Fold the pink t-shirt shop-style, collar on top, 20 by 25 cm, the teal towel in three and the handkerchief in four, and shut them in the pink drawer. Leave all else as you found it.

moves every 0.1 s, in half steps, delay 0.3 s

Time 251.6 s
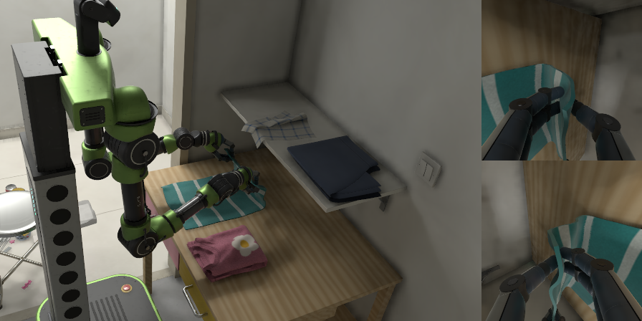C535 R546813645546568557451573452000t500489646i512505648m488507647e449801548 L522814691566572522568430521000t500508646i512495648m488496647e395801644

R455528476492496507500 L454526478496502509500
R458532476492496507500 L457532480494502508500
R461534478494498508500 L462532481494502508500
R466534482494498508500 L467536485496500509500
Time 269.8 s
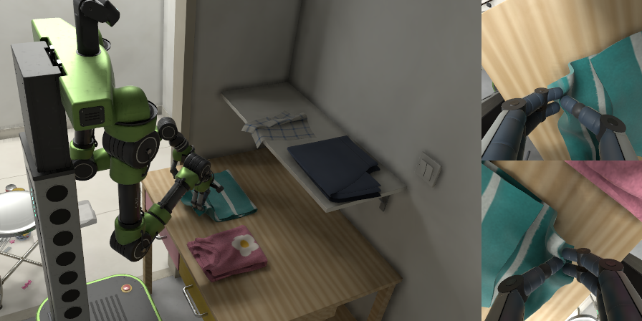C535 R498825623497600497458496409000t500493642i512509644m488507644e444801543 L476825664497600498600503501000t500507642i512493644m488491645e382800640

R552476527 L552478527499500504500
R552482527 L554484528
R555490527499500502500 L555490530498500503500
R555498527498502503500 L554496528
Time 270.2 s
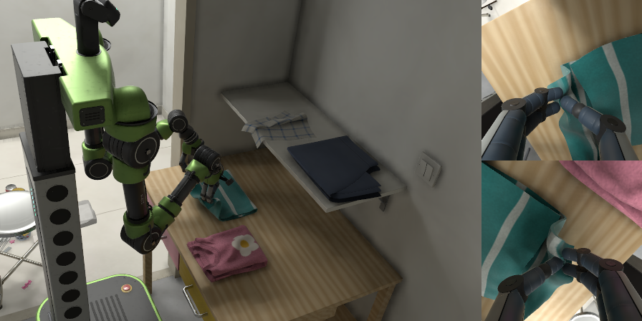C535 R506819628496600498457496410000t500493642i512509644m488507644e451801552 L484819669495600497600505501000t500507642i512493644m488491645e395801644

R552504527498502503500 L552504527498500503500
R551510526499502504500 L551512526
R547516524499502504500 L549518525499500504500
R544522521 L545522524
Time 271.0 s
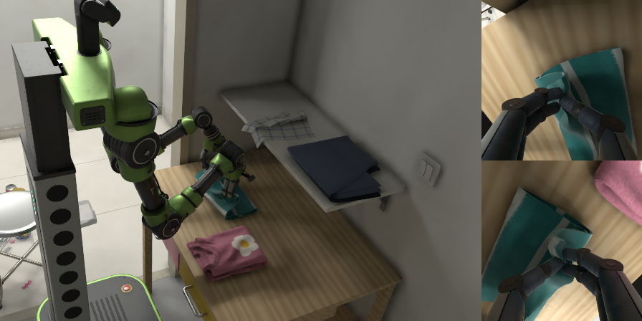C535 R525821638491600496456492411000t500493642i512509644m488507644e466797566 L504821679490599495599510501000t500507642i512493644m488491645e417798652

R520534510499502502500 L520534510499500502500
R515534507499502502500i500486494 L517534508499500502500
R511532506 L511532506499500502500
R508528503499500502500 L508528503499500502500
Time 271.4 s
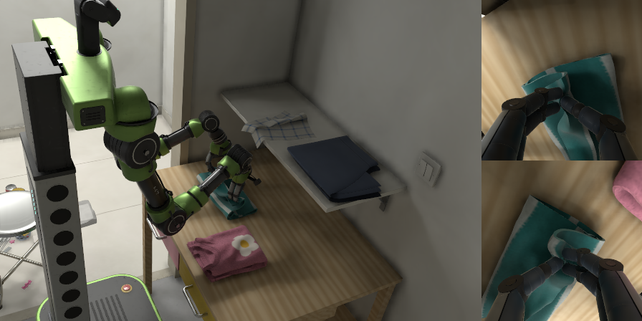C535 R531828640489599494455490411000t500493642i512509644m488507644e470795569 L509828682488599493599512501000t500507642i512493644m488491645e422797655

R504518501 L503518502
hold
hold
hold
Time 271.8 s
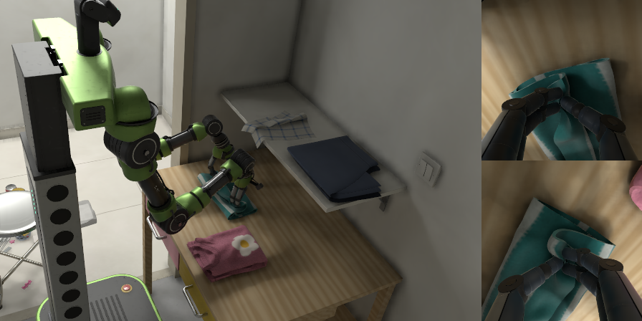C535 R533833642488599493455488412000t500493642i512509644m488507644e471795571 L511833683486599493599514500000t500507642i512493644m488491645e423796655

R492492497502500497500 L494492495502500497500
R488486493504500495500 L490486493504500495500
R483482489505498494500 L486482492505500494500
R481480488503498492500 L484480491504500491500
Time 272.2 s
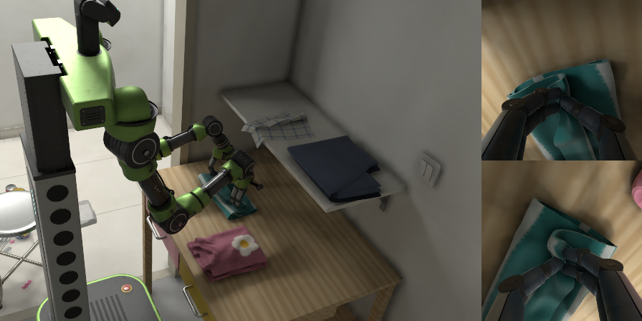C535 R533834642488599493455488412000t500493642i512509644m488507644e471794571 L511834684487599493599513500000t500507642i512493644m488491645e424796656

R481484488504498491500 L486484492506500489500
R482490491504498491500 L488490493506500489500
R486496492504500491500 L491496496506500489500
R488502493504500491500 L492502497504500491500
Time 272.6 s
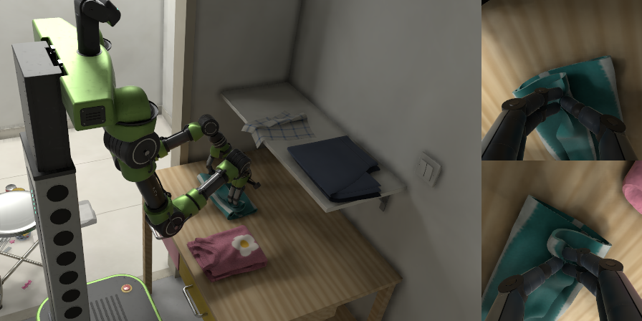C535 R530831640492600496455493411000t500493642i512509644m488507644e468796568 L509831682492600495600508501000t500507642i512493644m488492645e420797654

R490508493504502491500 L494506498504500491500
R492512494504502491500 L496512499504500491500
R494514495505502494500 L497516498504500491500
R495516496505502494500 L498516499505500494500t500484491
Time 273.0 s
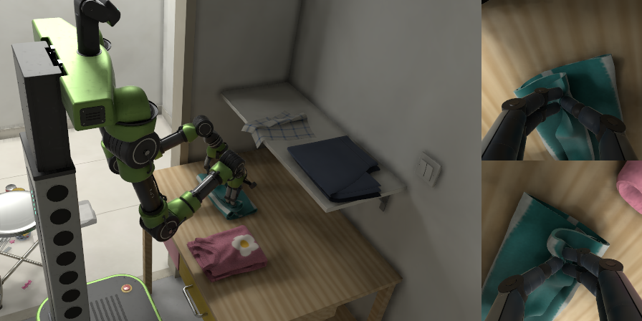C535 R528831639498600499455498411000t500493642i512509644m488507644e464798564 L508831682498600499600502501000t500507642i512493644m488492645e415799652

R498512499
L498504499501500498500m500514494
hold
hold
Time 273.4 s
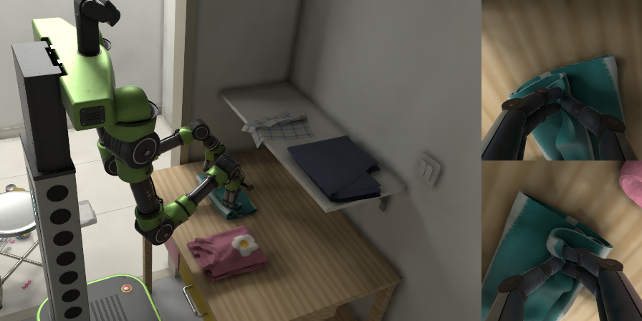C535 R527833638503600501454502411000t500493642i512509644m488507644e461799561 L508833682502600501600498501000t500507642i512493644m488492645e411800650

hold
R498498499502502494500t500513494i500488496m500490496 L498498499502498494500t500487494i500510496m500511496
R497496500504502491500t500511494i500490496m500492496 L500496500506496489500t500488495i500509497m500510496
R497496500507504488500t500507497i500493498m500495498 L501496498505496486500t500492497i500505498m500507497
R499496502508504486500t500498501i500501500m500503501 L500496497505496486500t500502500i500497500m500499500
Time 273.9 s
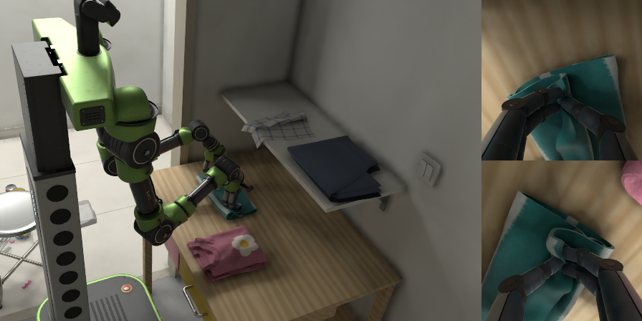C535 R528834638503600502454503411000t500493642i512509644m488507644e460799561 L508834682503600502600497501000t500507642i512493644m488492645e411800650

R499498502508504486500t500491503i500507502m500509502 L501496498507496485500t500509503i500492502m500493502
R500496503508504486500t500490503i500508502m500510502 L501496498508496486500t500510503i500492502m500492502
R499496502508504486500t500489502i500510501m500512502 L501498498508496486500t500511503i500491502m500491502
R499496502508504486500t500494500i500505500m500509501 L501496498507496485500t500506501i500495501m500494501
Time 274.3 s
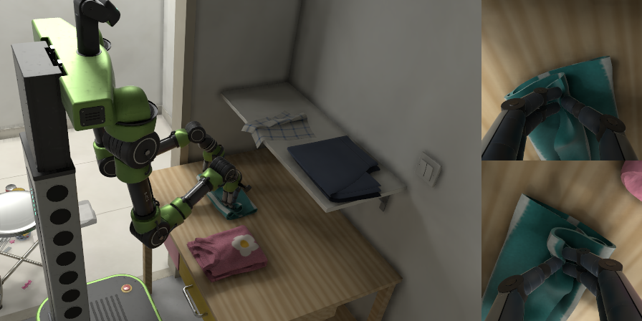C535 R528833639511599506452510413000t500491643i512509645m488508645e457800558 L508833682511599505599489503001t500509643i512491645m488491645e407800648

R499496502508504486500t500495500i500505500m500510501 L500496497507496485500t500505500i500494500m500493500
R500496500507504488500m500508500 L500496497505496486500m500493500
Rm500507500 L498498499m500494500
R498498499504502495500m500504500 Lm500495500
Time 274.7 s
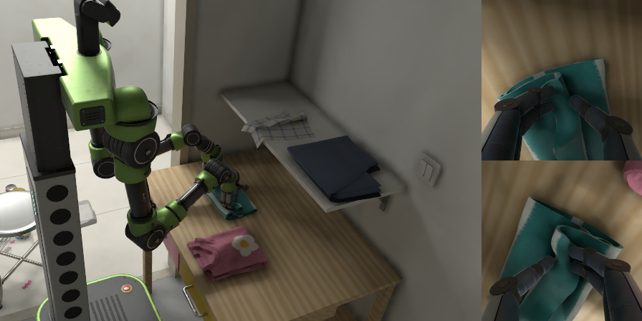C535 R528833639520598510451519415021t500480645i512518646m488519647e454801555 L509833682520597510598480505020t500520646i512483647m488483647e402801646

L500500500501500498500
Rm500500501 Lm500498500
hold
Rm500499501 Lm500499501
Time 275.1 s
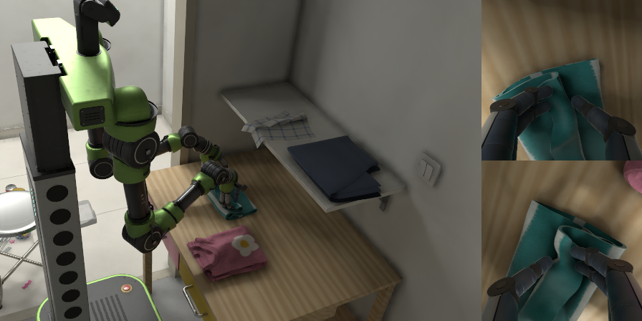C535 R528832640524596513451524416028t500478645i512520647m488525646e452801553 L509832682524596512597475506027t500522646i512479647m488477646e399801645

Rm500498500 Lm500500501
R500500500m500498500
R508500503m500498500 L505498504501498498500
R515500507501502498500m500498500 L512500507m500501500
R520500507m500498500 L516500509501498496500
R521500509502502497500 L517500511
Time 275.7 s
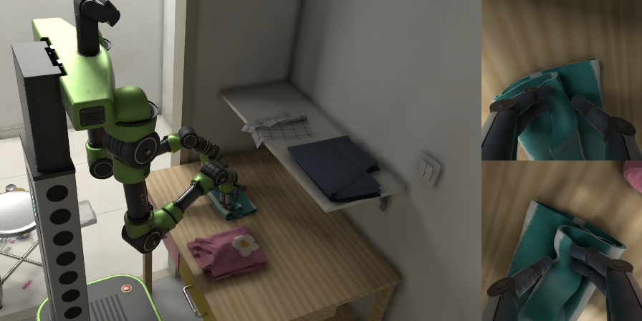C535 R528832640524596513451524416027t500478645i512520647m488523647e452801553 L509832682525596512597475506027t500522646i512479647m488478647e399801645

R521500509502502497500m500498499 L517498511501498496500m500501500
R518500509502502497500 L517498511m500501500
R518500509502502497500 L516500509502496497500
R520500507502502497500m500499500 L517500511m500501500
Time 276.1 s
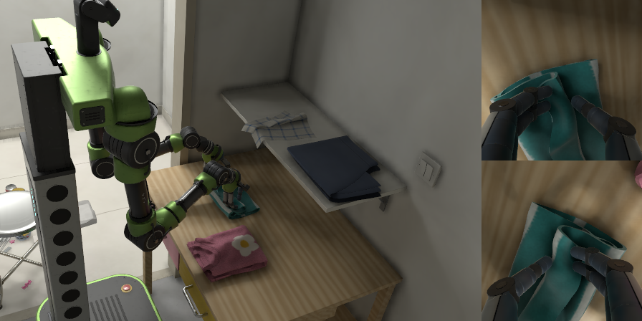C535 R532832641526596514450525417026t500478645i512520647m488522647e453801555 L512832683526596513596473507027t500522646i512479647m488478647e401801646

R521500509502502497500 L518498509501498496500
R521498509502502497500 L518498509501498496500m500502500
R520498510502502497500 L517500508
R520500507502504497500 L516500509501498496500
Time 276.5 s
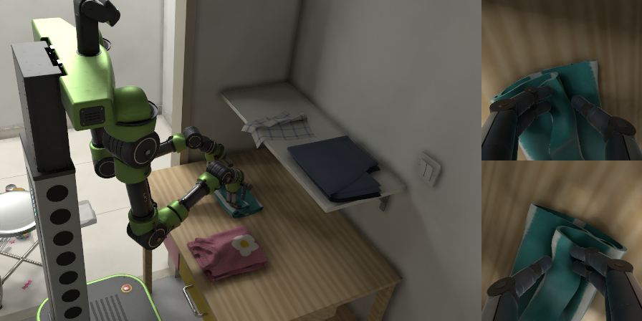C535 R536833643527595514449527418025t500478645i512520646m488520646e455800556 L516832686527595515595471509026t500522646i512479647m488478647e403801647

R521500509m500500501 L516500509501498496500
R520500507502502497500 L516500509
R514498505 L512498507501498498500
hold
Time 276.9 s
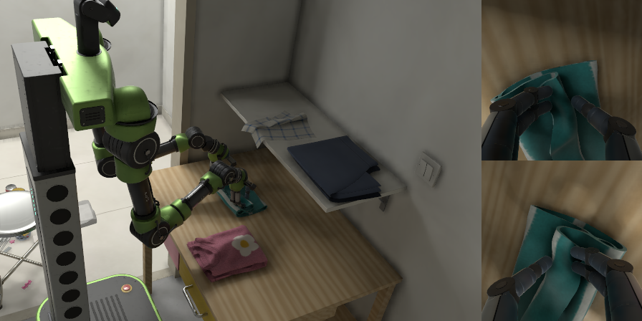C535 R539833645529594515448529419025t500478645i512520646m488520646e457800558 L519832687529594515595469510026t500522646i512479647m488480647e406801648

R500500500m500501500
Lm500499500
hold
L497500498
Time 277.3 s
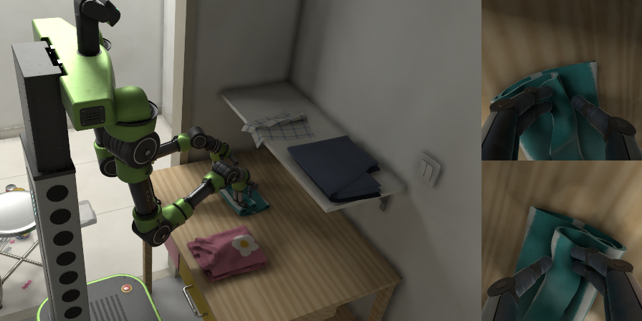C535 R542832646530594516448530420025t500478645i512520646m488520647e459799560 L521832689530594516594468510025t500522646i512479646m488480647e408800649

R492500494503500500500 L491500496500500497500
R483498489 L482500491
R474498485506500499500m500501500 L474498488500500497500
R469498484506498499500 L469498484498498496500m500499500
R466500482507498500500m500502500 L468498483498498496500
R465498481507498500500 L466500482499498494500
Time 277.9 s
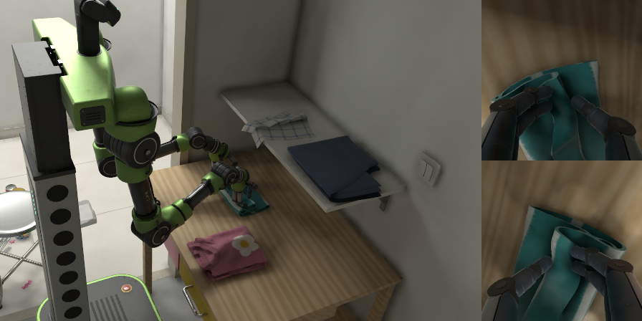C535 R541833645530594517448531420025t500478645i512520646m488520647e457800558 L520833688531594516594467510025t500522646i512479646m488480646e406801648

R463498479506498502500 L465500481m500498500
R461498478506498502500m500503500 L462500481498500496500
R461498478506498502500 L462498481498500496500
R461500478507498500500 L463498482498500496500m500498501
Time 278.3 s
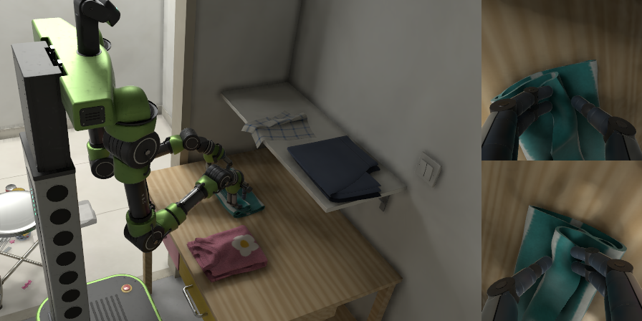C535 R535832642530593521449534421025t500478645i512520646m488520646e452801553 L514832685533593515593465512025t500522646i512479646m488480646e399801645

R462500481506496502500m500502501 L463498482498498496500
R465500481506496502500 L465500483
R466498482506498502500 L465500483498498499500
R468500483506498502500 L469498484498500499500
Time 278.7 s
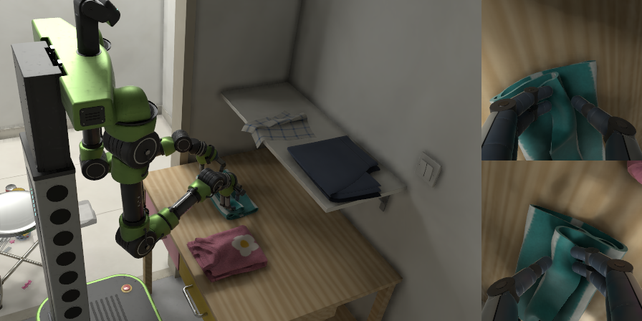C535 R528832638529592525450537422026t500478645i512520646m488521646e447801547 L508832682536592514592463512026t500522646i512479646m488479646e391801643

R471498485 L472500484497500498500
R474500485503498502500 L475500486
Rm500501501 L483500492
R492500494
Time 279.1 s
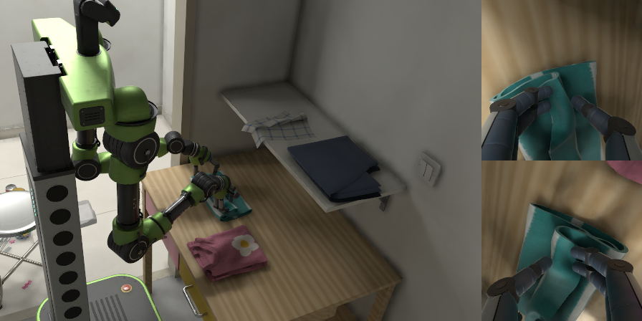C535 R522832635527592529451539422026t500478645i512520646m488521646e442801541 L502832679537592514591462513026t500522646i512479646m488479647e385801640

hold
Ri500501500 Lm500499501
hold
Rm500501500
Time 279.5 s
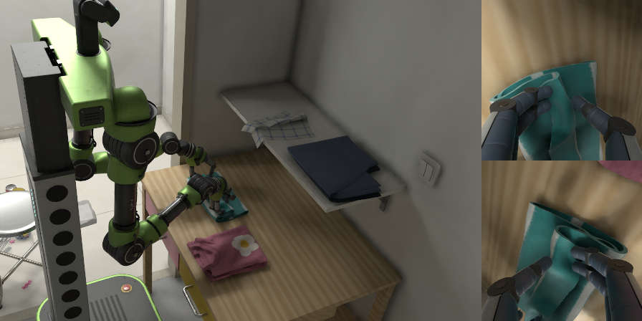C535 R519832633526592530451540422026t500478645i512520646m488521647e440801539 L498832677538592513591461514026t500522646i512479646m488479647e381800639

L498498499
R498492499501500498500 L498492499501500498500
R498486499 L497486498502500497500
R497482498504500498500 L497482498501500496500
R496480499505500496500t500498500i500502500m500502500 L497480498501500496500t500502500i500498500m500498499
R494482498508500496500m500501500 L495480496500500493500m500499499
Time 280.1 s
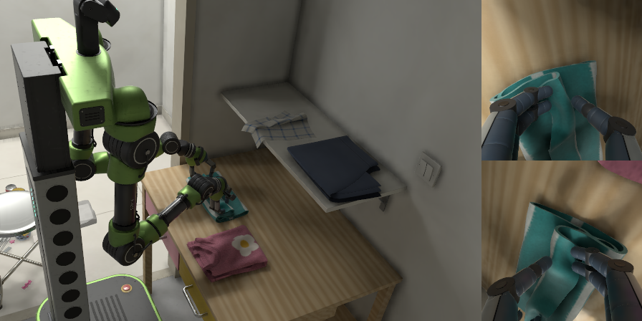C535 R519832633526592530451540422026t500478645i512521646m488521647e440801538 L499832677538592513591461514026t500522646i512479646m488479647e381800639

R491482498510500497500t500496500i500504500m500504500 L494482495500498490500t500504500i500496500m500497499
R487482497515500497500t500496500i500504500m500504500 L490484493499496484500t500504500i500496500m500496500
R484482498519502495500t500496500i500504500 L489484492499496482500i500496500
R484486498522502494500t500494500i500506500m500505500 L489484492497494480500t500505500i500494500m500494500
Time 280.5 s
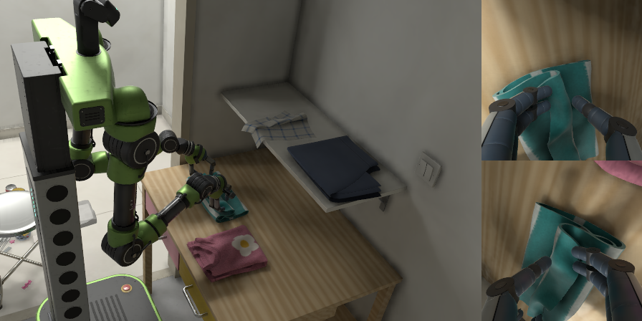C535 R518828633528590533452543424028t500477645i512522646m488522647e439801537 L498828677540591513590458514028t500523646i512478646m488478647e380800638

R484488498522502497500 L489488492496494482500
R490492497517502498500t500497500i500503500 L492492494497496488500i500497500
hold
Lt500501500
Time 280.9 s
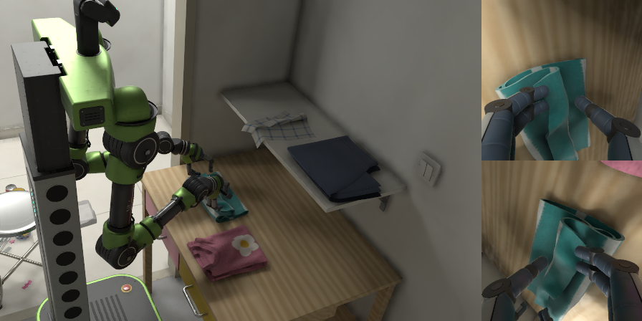C535 R516825633530585542452552429038t500472645i512527646m488527647e435800533 L497826676549586514585449516037t500528646i512473647m488473647e374799636

L500500500501500498500
hold
hold
R496496492 L497494485501502496500t500502500i500498500m500498500
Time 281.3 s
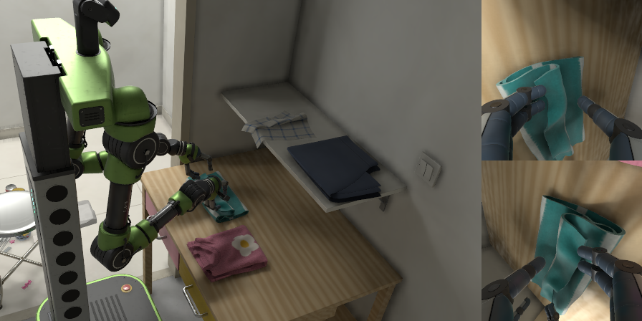C535 R515824633532582548452558434044t500469645i512530647m488529647e432799530 L496825675553583514581445518043t500531646i512470647m488470646e371798635

R493494487 L496490472502506491500t500504500i500496500m500497500
R490492480501502498500 L495488464503506487500m500497500
R489490479 L497488465501506486500t500503500i500496500m500497500
R490490477501502498500 L498492466500506487500t500503500i500497500m500497500
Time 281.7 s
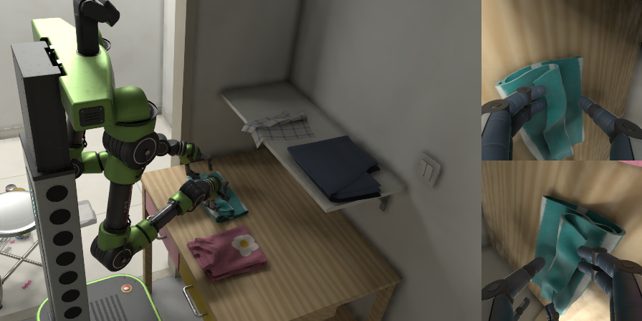C535 R515824633532582548452558434044t500469645i512530647m488529647e432799530 L496824674554583514581444518044t500531646i512470647m488470646e371798635

R493492480501502498500 L501492468501506488500t500504500i500496500m500496500
R493492482 L503494470500506490500t500503500
R493492482501502498500 L505496474500506490500t500503500i500497500m500496500
R492492484501502498500 L508498473500506490500
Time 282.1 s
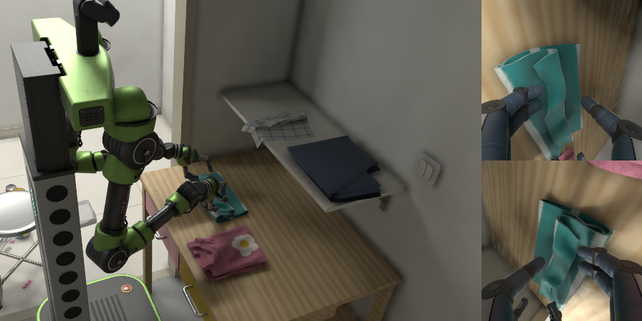C535 R513823629533581548452558434044t500469645i512530647m488529647e429798527 L496822668561578512577437514052t500535646i512466647m488466646e365796636

R492494484 L511500476499506492500t500503500i500497500m500497500
R493494487 L512502474498506493500
R496496489501502498500 L513506477499506494500t500503500i500497500m500497500
R498496493 L512508481m500498500
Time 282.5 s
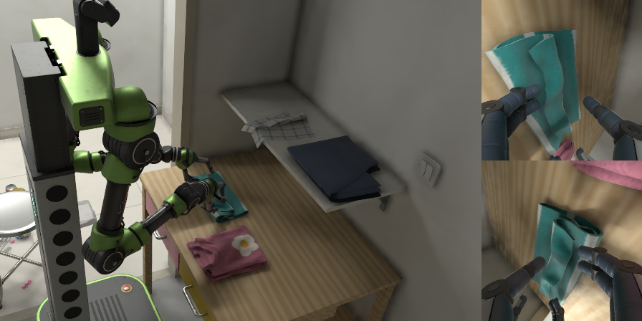C535 R512821626534581549452559435044t500469645i512530647m488529647e427797525 L497822663567574510573433511059t500539646i512463647m488462646e363795637

R498498496 L511510486500504497500t500502500i500497500m500498500
L510508493i500498500
L511510498t500502500i500498500m500498500
R498498499 L513512503499500502500
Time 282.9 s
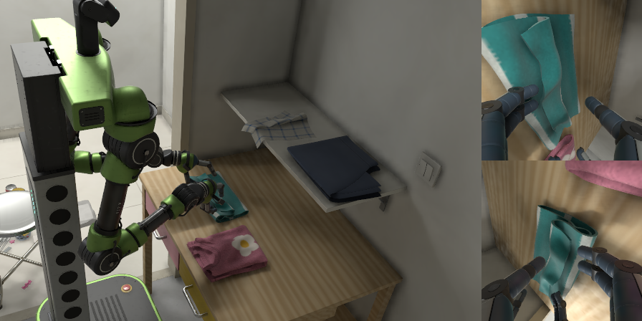C535 R511821624535580549452560436044t500469645i512530647m488530647e425796523 L499823659569572508571430509065t500542646i512460647m488460646e363796638

L515512507
L515508507499498502500
L515506507500498500500
L515502507
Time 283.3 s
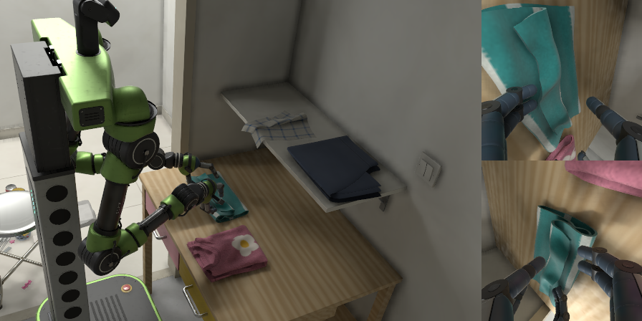C535 R511821624535580549452560436044t500469645i512530647m488530647e425796523 L502824658570571507571430509068t500543646i512458647m488458646e365796639

L514502508
L516500509500498500500m500499500
L516500509i500499500
L516498509501498498500
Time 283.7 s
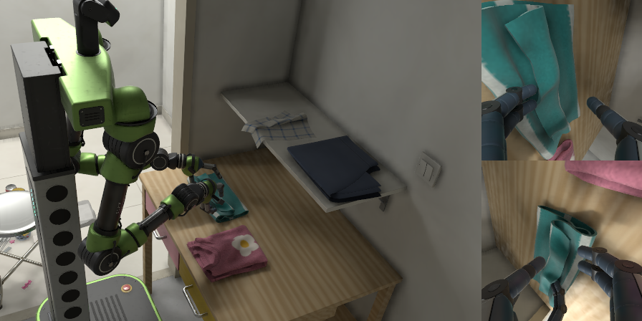C535 R511820624535580549452560436044t500469645i512530647m488530647e425796523 L505826660569572507571430510069t500544646i512458647m488458646e368797639

L516494509
L511494506
hold
hold
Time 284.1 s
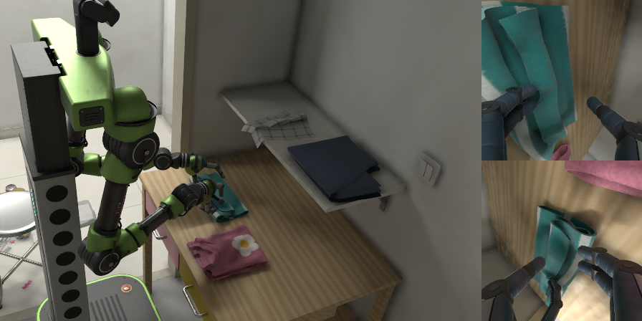C535 R511820624535580549452560436044t500469645i512530647m488530647e425796523 L508826661569572508571430510069t500544646i512457646m488458646e372798639

hold
L506498505500498497500
L512498507
L518498509
L518498509501498498500
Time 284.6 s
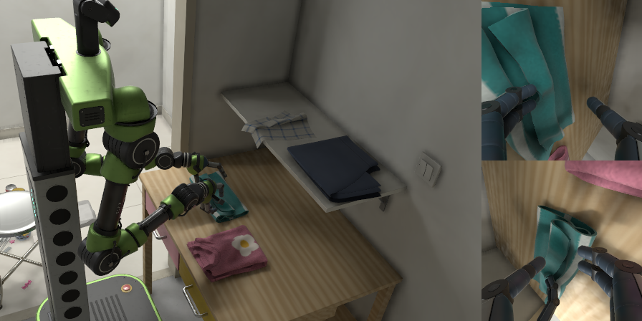C535 R511820624535580549452560436044t500469645i512530647m488530647e425796523 L509825662570571508571430510070t500544646i512457646m488457646e373799640

L520498510
L518498509
L521496509
L521496509
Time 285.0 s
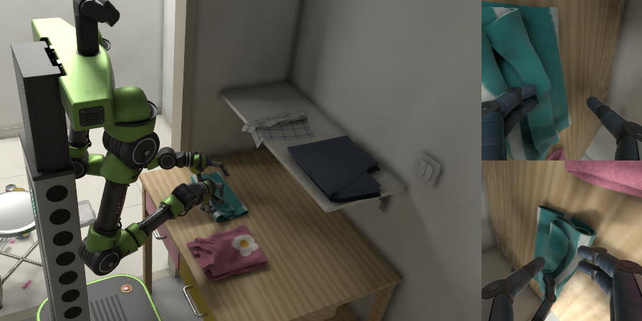C535 R511820624535580549452560436044t500469645i512530647m488530647e425796523 L512825664571570509569429511070t500544646i512457646m488457646e376799640

L521498509
L523498510
L523496510499498502500
L523496510
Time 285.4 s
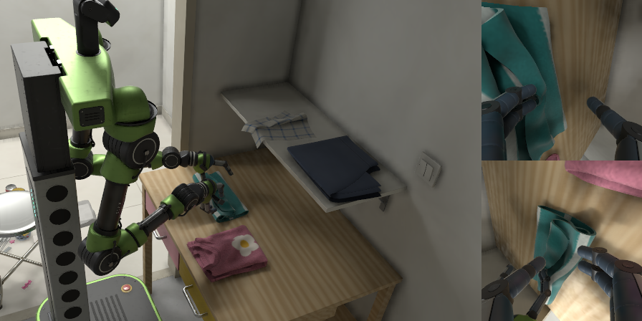C535 R511820624535580549452560436044t500469645i512530647m488530647e425796523 L516825666571570509569429511070t500544646i512457646m488457646e380800641

L521498509500500503500
L520500510500500503500
L520498510
L520498510
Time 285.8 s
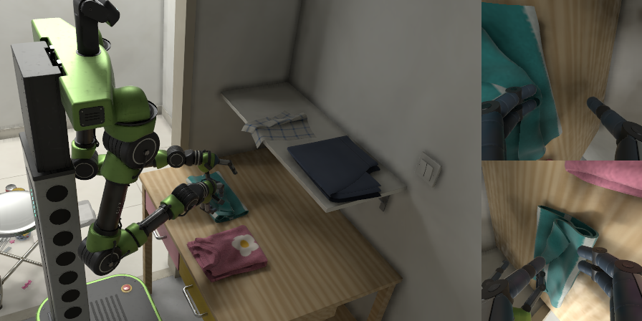C535 R511820624535580549452560436044t500469645i512530647m488530647e425796523 L520824667570571510570429512070t500544646i512457646m488457646e385801642

L520498507500500503500
L520496507
L520498507
L518498509
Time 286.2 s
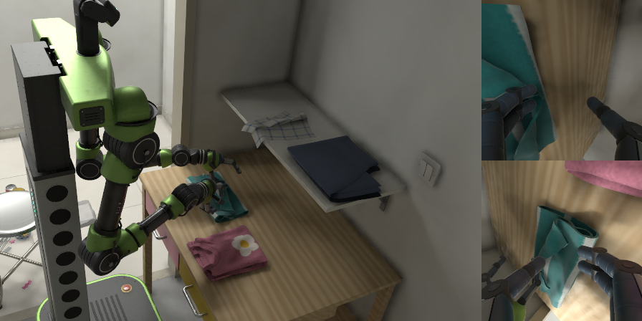C535 R511820624535580549452560436044t500469645i512530647m488529647e425796523 L524825669569572510571430512070t500544646i512457646m488457646e389801643

hold
L503498502
hold
hold
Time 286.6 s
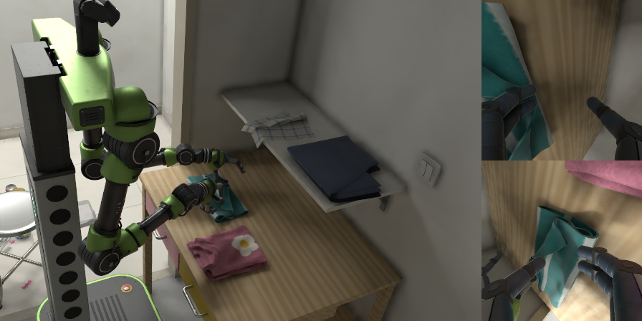C535 R511821624535580549452560436044t500469645i512530647m488530647e425796523 L528825671568572510571431512070t500544646i512457646m488457646e394801643

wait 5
R497498513503498500500t500498500i500502500m500503500 L495494496
R495496526507496498500t500496500i500504500m500504500 L492490494
R495496536510494497500t500496500i500504500m500504500 L487488490500500497500
R496498538510494497500t500497500i500504500m500503500 L486490489500502497500
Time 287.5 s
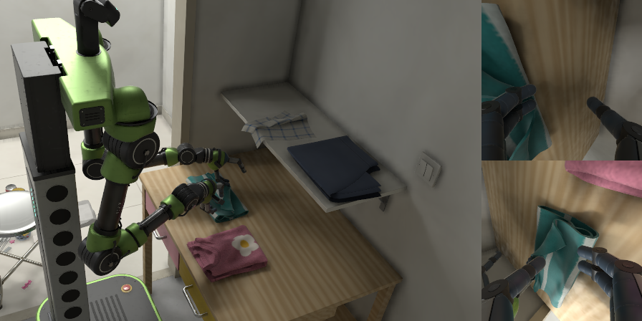C535 R511821624535580549452560436044t500469645i512530647m488530647e425796523 L529824671568572510571431512070t500544646i512457646m488457646e394801644

R498498536510494497500t500497500i500504500m500504500 L480494487
R498498536510496497500t500496500i500504500m500504500 L477496487
R499500534508496496500t500496500i500504500m500504500 L472498484
R500500533508496496500t500496500i500504500m500504500 L466502482500502500500
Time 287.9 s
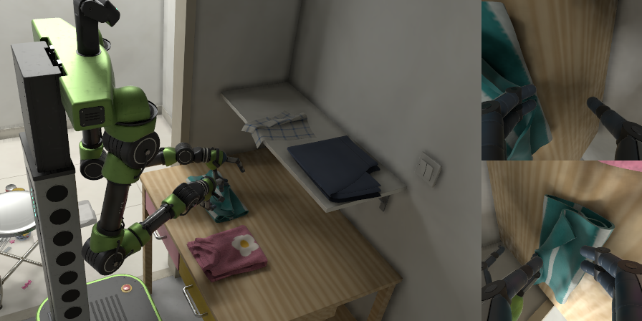C535 R511820631534577554455564438052t500465645i512534646m488534647e427797524 L527823670569572509571430512070t500544646i512457646m488457646e392801643

R501502531507498498500t500497500 L465502481
R504502531507498498500t500496500i500504500m500504500 L465502481501502498500
R507506530505498496500m500504500 L468502483
R507508530505498496500t500497500i500503500 L471504488
